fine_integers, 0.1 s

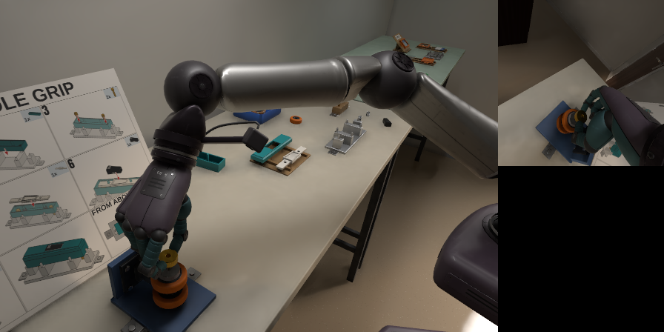R 347 599 887, 0 0 -100, -50 87 0, 11, tips 17 29 107, 18 64 108, 6 45 63, -10 42 56, -22 42 51. Base. Camera 20 760 1263, 63 -58 -52, -64 -76 7
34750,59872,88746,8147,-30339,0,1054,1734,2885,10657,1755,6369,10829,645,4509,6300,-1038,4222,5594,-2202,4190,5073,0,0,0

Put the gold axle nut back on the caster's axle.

34859,59876,88343,8136,-30339,2,0,1724,3361,10414,1872,5646,10532,647,4436,6279,-1060,4244,5581,-2160,4191,5057,4,2,-2
